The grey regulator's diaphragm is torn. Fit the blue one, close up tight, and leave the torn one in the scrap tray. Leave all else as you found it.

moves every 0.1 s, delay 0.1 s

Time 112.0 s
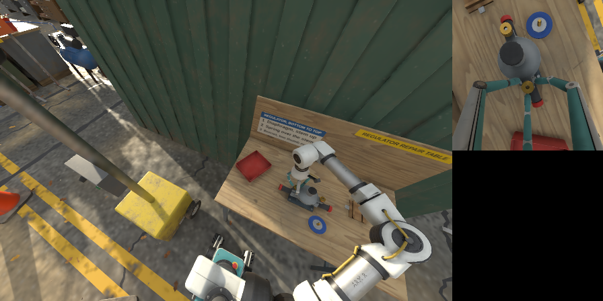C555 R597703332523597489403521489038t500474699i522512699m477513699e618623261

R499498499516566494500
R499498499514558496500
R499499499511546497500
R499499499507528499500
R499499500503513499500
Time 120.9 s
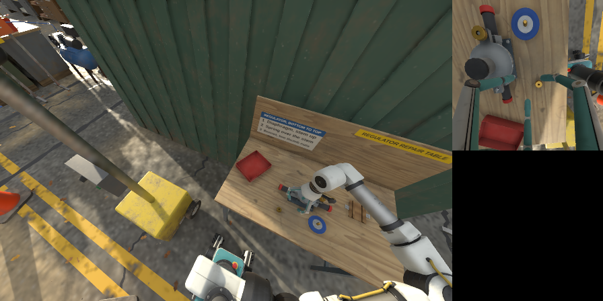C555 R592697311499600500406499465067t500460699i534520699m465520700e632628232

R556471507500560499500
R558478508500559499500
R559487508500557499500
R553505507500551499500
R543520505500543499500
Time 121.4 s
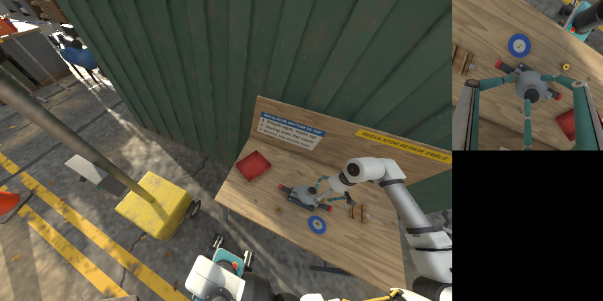C555 R618687315500600500415499553067t500460699i534520699m465520700e632625228

R527530503500533499500
R513531501500524499500
R504521500500514499500e502507499
R499510500e500500499
Re500500500
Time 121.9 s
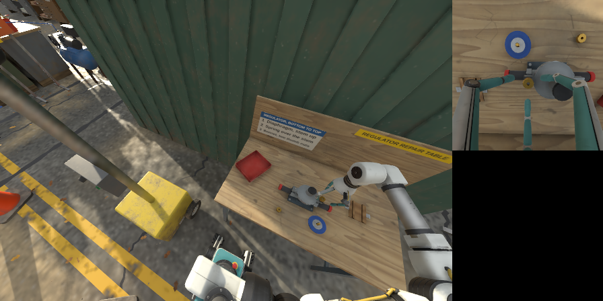C555 R628699316500600500445500584067t500460699i534520699m465520700e632629227

hold
hold
hold
R499504499t500503500i498499500m503498500
R499509499t500508500i493496500m508495500
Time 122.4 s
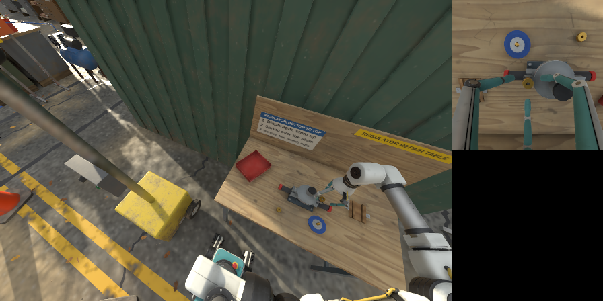C555 R628699317500600500445500583067t500460699i534520699m465520700e633629227

R499513499t500512500i490494500m511494500
R498511500t500512500i490494500m511494500
R498508500t500512500i490494500m511494500
Rt500510500i490495500m505497500
Rt500505500i496498500m505497500
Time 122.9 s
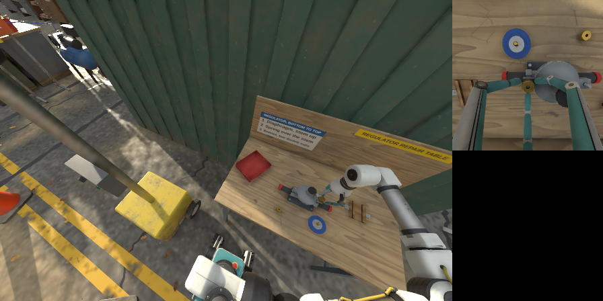C555 R628704317500600500445500583032t500478699i520512699m481511700e633631227

Rt500501500m501499500
Rt500505498i493496497m509495497
Rt500509497i488493496m512493495
Rt500510497i488493496m512493495
R498498499500499500500t500512496i483490494m516491494
R498498499500494500500t500514495i480488493m519490493
R498498499500486500500t500515495i480488492m520489492
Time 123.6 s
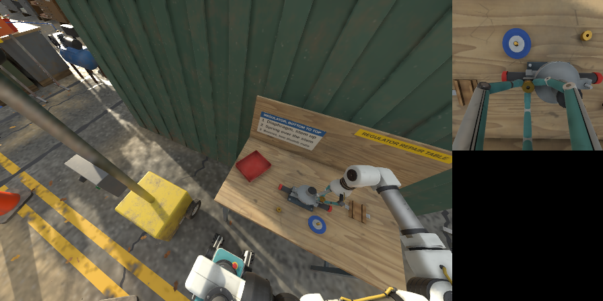C555 R628704316500600500443500582022t500483698i516510699m485508699e633631227

R498498499500474500500i479488492
R498498499500462500500t500515495i479487492m522490492
R498498499500450500500i479486491m523491491e501503498
R499498499502441501500t500516495m524491491
R500498498507438506500i479485491m525491491
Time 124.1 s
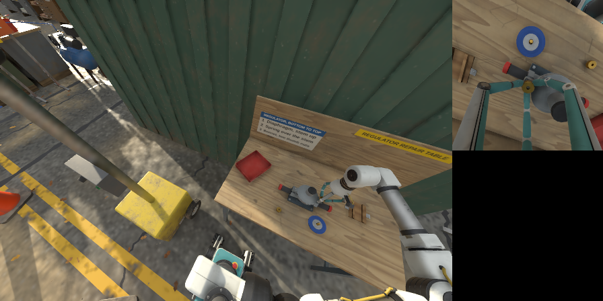C555 R628704316500600500410500544022t500484698i515510699m484507699e633632227

R502498497511438511500t500517494i478485490m526491490
R503498497512437510500t500518493i476485489m527490489e505515482
R501498497512436505500t500520493i474483488m530488487
R499498498512434500500t500518494m531488487
R498498498511434497500i475481488m532488486
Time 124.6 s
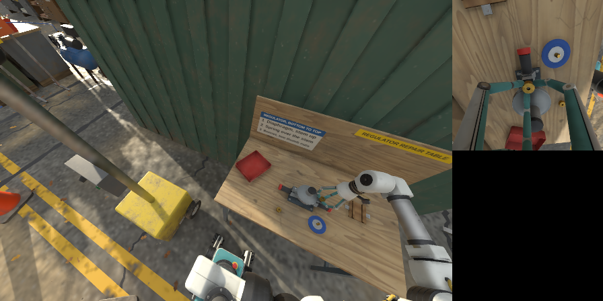C555 R628704316485599508414491449021t500485697i515510698m484507699e635637221

R498498499511434495500m533489486
R499498499511434494500e500505500
R499498499512434495500t500520493i477482490
R499498499511434495500
R499498499511434495500
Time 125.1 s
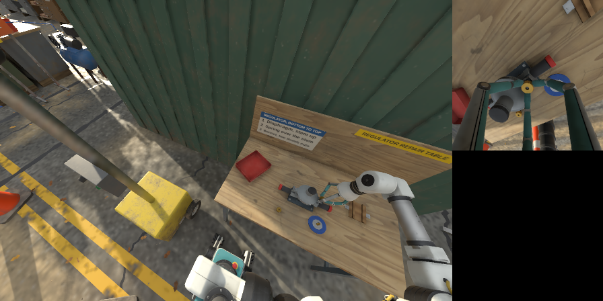C555 R628704316484598508499508400021t500483698i514509697m485508699e636639221

R499498499511434494500e501503501
R499498499512433495500i477483490m530488487
R499498499512433495500
R500498499511434495500e500502499
R499498500511434495500
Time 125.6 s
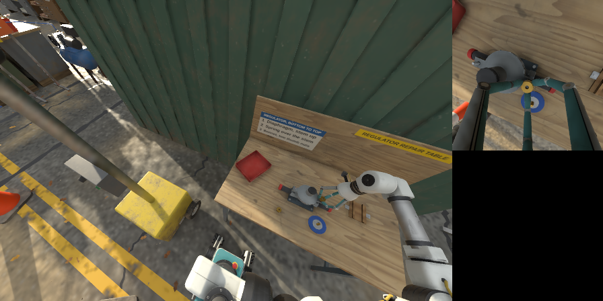C555 R628704316483598508585518450021t500482699i515508698m486508698e636641222

R499498500511434495500m527489489
R499498500512434495500
R499498500512434495500t500522492i473485489m525487490
R499498500512435496500
R499498500511443497500e501504499
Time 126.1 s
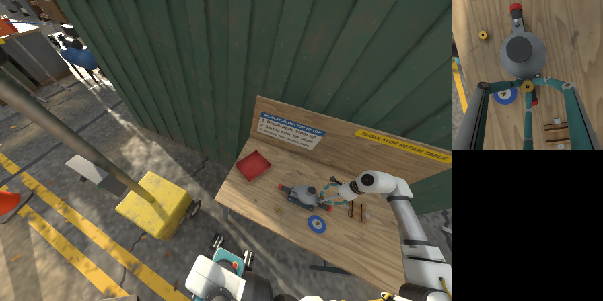C555 R628705317484598508587511548022t500483699i517508699m488509697e636643222

R499498500510454498500i472484487m524485490
R499498500507472499500
hold
R498498500501496500500
hold
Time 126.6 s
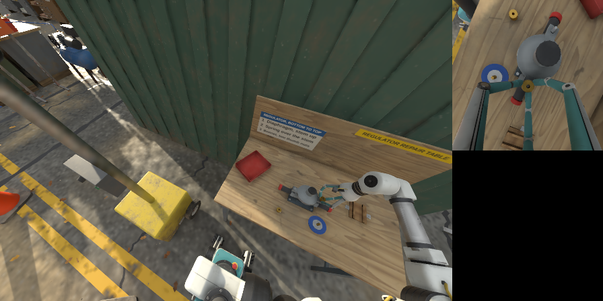C555 R628703316482598509551502586021t500483698i516510699m488509697e636643221

Ri473481486m523485490
Rt500516494i479486490m517488493
R498498499500502501500t500506498i493495497m506496498
R498498499500506502500t500499500i501500500m500501500
R499498499498516504500t500499500i501501500m500501500
R499499499496529506500t500499500i502501500m499501500
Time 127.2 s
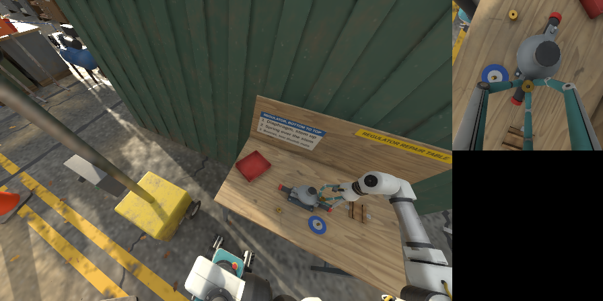C555 R628703316481598509553502585024t500482698i517510700m486510698e636643221

R499499499492545507500t500498500i502501500m499500500e500499496
R499500499489557508500t500497500i503502500m497500500
R499499499486564508500t500497500
R499500499485567508500i502501500m496501500
R499499500485567508500t500498501m496501501e500497498
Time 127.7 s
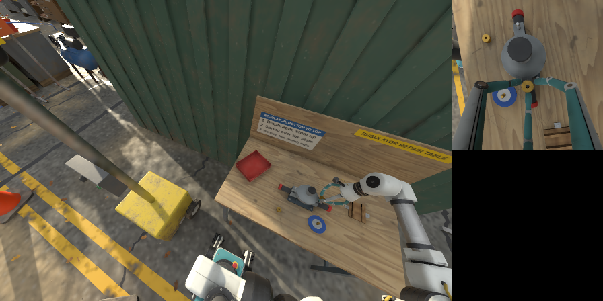C555 R628704317478597511593518531032t500477699i520513700m483511698e637644221

R498498500485567508500i501500500
R498498499485567508500m498501501
R498498500485568508500t500499500m498500501
R499498500485568508500e500497499
R499498499484567508500m499500500
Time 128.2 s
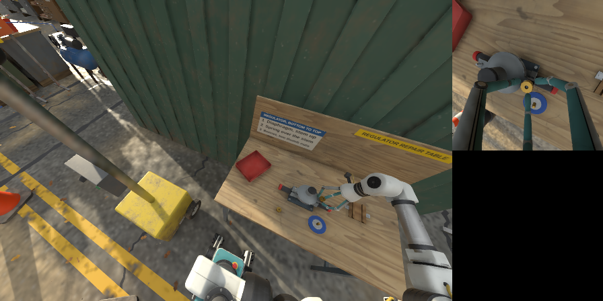C555 R628704317477597511561523424037t500475700i522513700m478512699e636642219

R498498499484567508500
R498499499484567508500
R499499500484568507500e500496499
R499498499484568507500
R498498499485567507500
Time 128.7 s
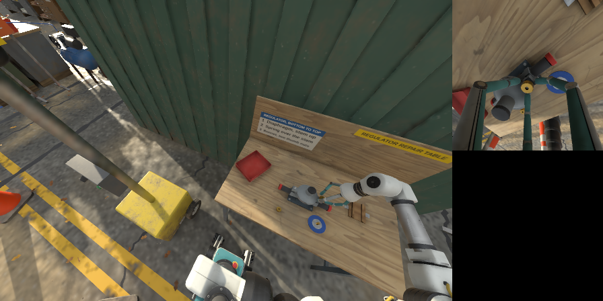C555 R628705317477597511472505404038t500475699i522513700m478512699e636642220

R498498500485567508500
R498499500485567508500
R499499500484567508500e498494501
R498499500484567508500
R498498499484568508500
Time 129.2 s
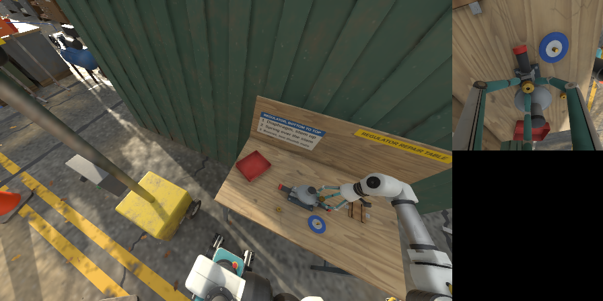C555 R628704317478597512405481477038t500475699i522513700m478512699e636640219

R498498499485568508500
R499498499485567508500e499495500
R499498500485567507500
R498498500484566506500
R498499499486558504500
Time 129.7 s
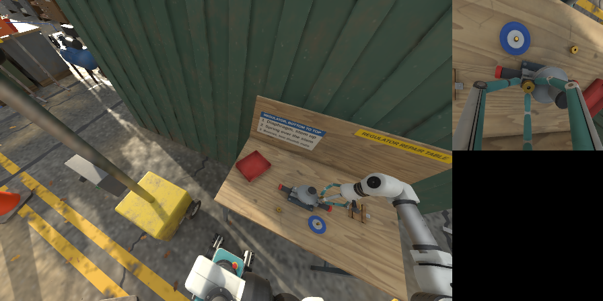C555 R628704317478597512437477574038t500475699i522513700m478512699e635636219

R498499499489546502500
R498499500493528501500e499496502
hold
R498498500
hold
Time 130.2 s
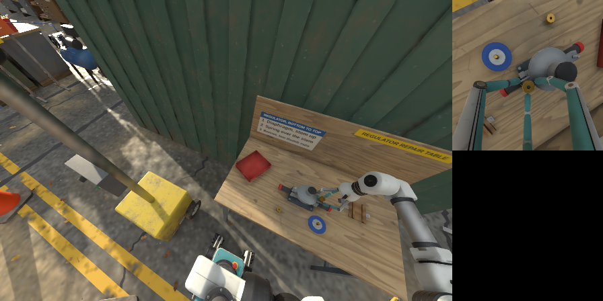C555 R628704317481598509494489599038t500475699i522513700m478512699e635634220

hold
Rt500505500i495497500m504498500
R498499499500499499500
R498499499500498499500t500505500m504498500
R499499499501495498500t500504500i497498500m504498500
R499498500502489498500t500502500i497498499m502499500
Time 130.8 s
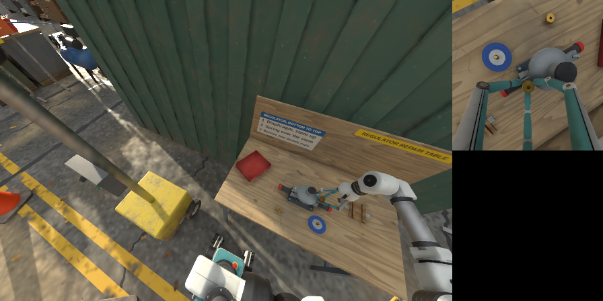C555 R628704317481598509493489599028t500480699i518511700m482510699e635634220

R499498500503480497500t500507498i489493496m509495497
R498498500506462495500t500510496i485491494m513493495
R498498500509446493500t500509497i487491495m510494496e500501502
R498498499511435493500t500510496i486489494m513494495
R499498499511432493500t500512496i484487493m516492494
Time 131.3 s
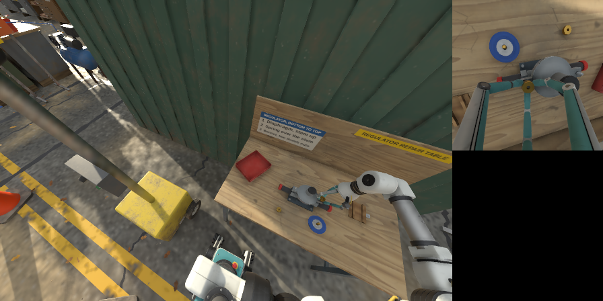C555 R628704316483598508452484586023t500483699i515511699m484508699e635634221

R499498499511431494500
R499498499512431494500t500511497
R499498499512430494500i485487494m517493494e501506501
R499498499512430494500
R499498500512430494500i487486495m519493493
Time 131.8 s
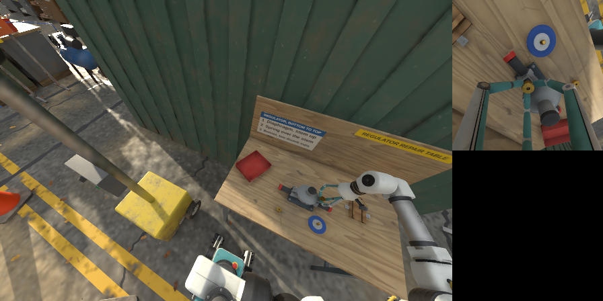C555 R628704316484598508401484497022t500483698i513511698m483508699e635637221

R499498500512430494500i488486495e501505499
R499498499512431494500
R499497499512431494500
R499498499512430494500t500513495i485486494m522492491
R499498499512430494500t500516494i483485493m524491490e500504499
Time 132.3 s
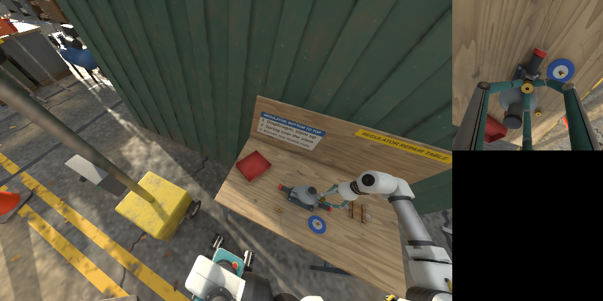C555 R628704316484598508456500410022t500483699i514509698m484508699e636638221

R499498500512430494500t500518493i481484492m527490488
R499498500512430495500t500519493m526490489
R499498500512430495500i481485492
R499498499512431495500e501503499
R499498499512431494500
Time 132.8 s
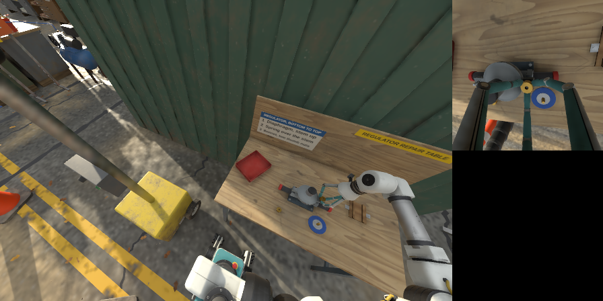C555 R628704316483598508558516420021t500482699i514508698m485508698e636640222

R499497499512430494500
R499498500512430495500i479487492m523490491
R499498500512430495500i477488491m521489491e501503501
R499498500512431495500
R499497500513432496500i476488491m519488492
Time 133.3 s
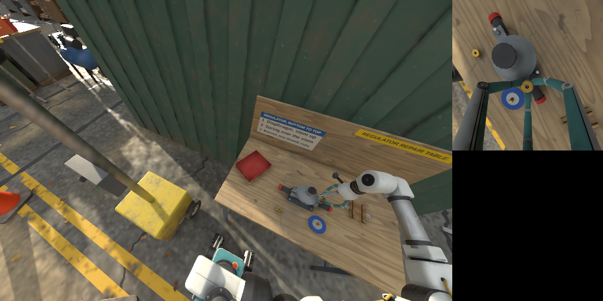C555 R628704316484598507597515517021t500482699i516507699m487508697e636641222

R499498500511441497500t500516494i479490492m515490494
R499498499510453498500t500513496i483491494m512492496
R499498499506471499500t500514496i482490493m514492496
Rt500513496i484490493m513493496
Ri483490493m513492496
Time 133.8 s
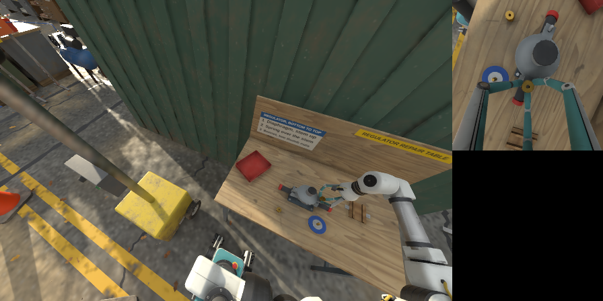C555 R628704316482598509554502584022t500482698i516508700m486508697e636643221

Rt500514496i480488492m515490495
Rt500512496i483490493m512492496
Rt500509497i487493495m509494497
R499498499500502501500t500503499i496498498m503498499
R499498499500506502500t500499500i501500500m500501500
R499499499498516504500t500499500i501501500m499501500
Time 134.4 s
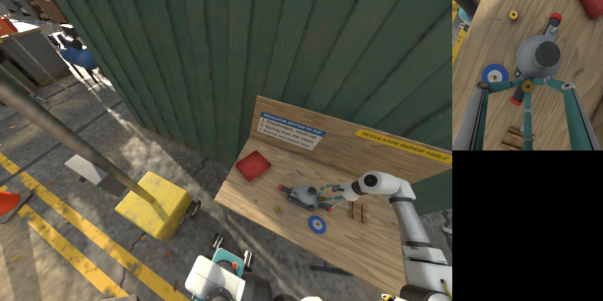C555 R628703316481598509552502585024t500482698i517509700m486509697e636643221

R499499499496529505500t500499500i501501500m498501500e501499498
R499499499492545507500t500498500i501501500
R499498499489557508500t500496500i503502500m497501500
R499498499487564509500m498501500
R499499499485566508500i503502500m497501501e500496500
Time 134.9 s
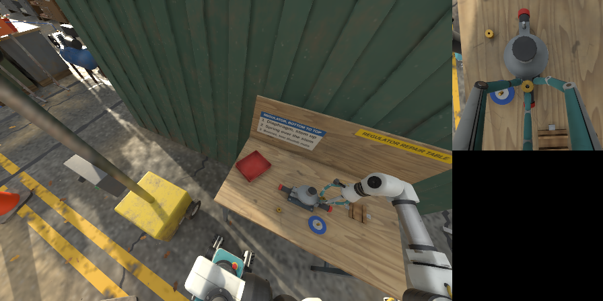C555 R628703316478597511590516541031t500477699i520511700m482511698e636643219

R498499500484567508500t500499500m497501501
R498498500484567508500t500499501
R498499500485568508500t500499501m498501501
R499499499485568507500t500499501
R498498499485568507500i500501499m499501501e500496498
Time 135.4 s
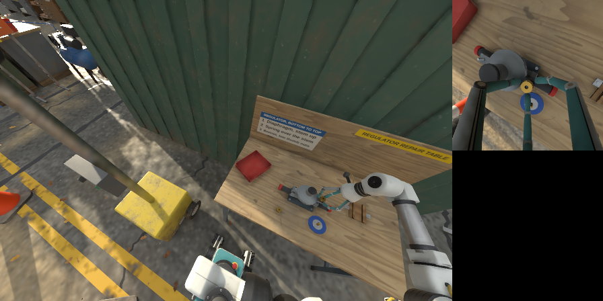C555 R628703316477597511576525440037t500475699i523512700m479512699e636642219

R498498499485567508500
R498498500485567508500
R499500499484567508500
R499499500484567508500
R498498500484567508500
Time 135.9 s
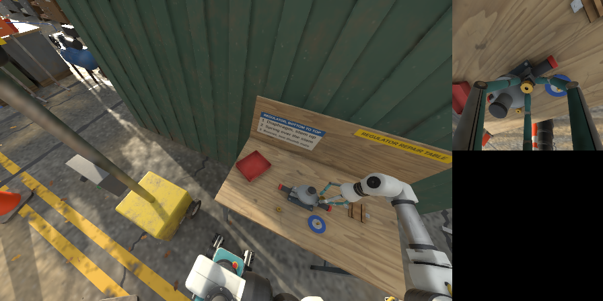C555 R628705317477597512483508402038t500475700i523513699m478513700e636641220

R498498499485568508500
R498498499485568508500
R499498499484568508500
R498498500484567508500
R498499500484567508500
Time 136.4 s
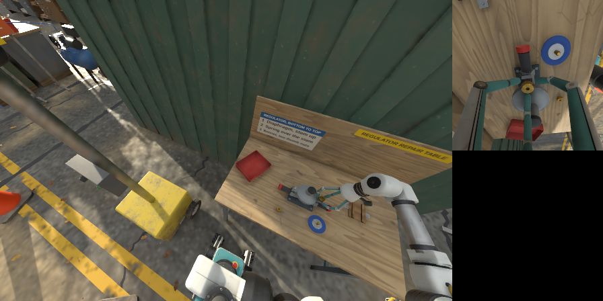C555 R628704317477597512407482467038t500475700i523513699m478513700e636641219

R498499500484567508500
R499499499484567508500
R499498499484567507500e496482500
R498498500484567507500
R498497500485566505500
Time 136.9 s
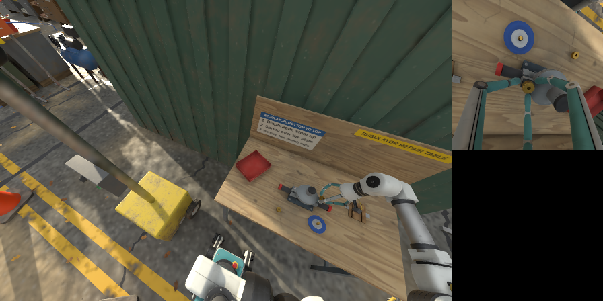C555 R628704317478597511429476566038t500475700i523513699m478513700e635638219

R498498499487558504500
R498499499489546502500
R498499499493528501500
R498498500497513501500
hold
